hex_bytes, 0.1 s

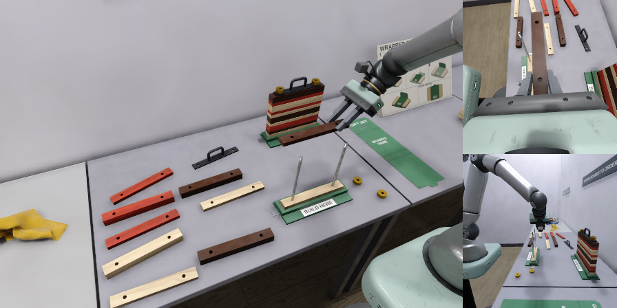R 300 526 702, -65 71 -28, -39 0 92, 30. Camera 777, 0 68 74, 100 1 0

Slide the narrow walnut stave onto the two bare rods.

8017C8804800800800FFF
